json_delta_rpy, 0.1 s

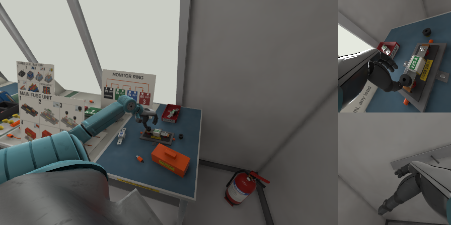R 521 -305 358, 84 31 -44, 34 -94 0, 96, tips 15 -12 123, 21 106 124, 4 106 125. L 422 505 56, 0 0 -100, -100 1 0, 39, tips 10 -20 124, 21 -74 125, 4 -74 125. Base. Head 44 38. Camera 117 60 562, 57 55 -61, 69 -72 0

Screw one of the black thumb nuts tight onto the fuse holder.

{"left": {"position": {"x": 2.2, "y": -1.3, "z": -0.3}, "grip": 0.34}}
